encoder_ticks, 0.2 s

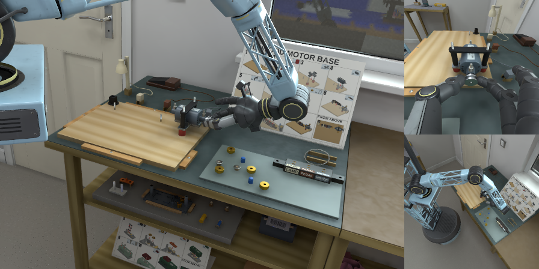R joints -16 73 -17 76 -124 -94 108, 656 252 64, -64 62 -46, 70 71 0, 21, tips 0 -25 175, 30 95 176, 0 20 177, -30 95 176. Torso joints 599. Base. Camera 206 -774 615, 33 81 -48, 94 -33 8
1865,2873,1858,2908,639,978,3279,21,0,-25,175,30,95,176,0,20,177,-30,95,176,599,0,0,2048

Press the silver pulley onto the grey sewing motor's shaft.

1863,2872,1858,2910,639,979,3280,0,0,-19,173,30,94,176,0,10,174,-30,94,176,599,0,0,2048
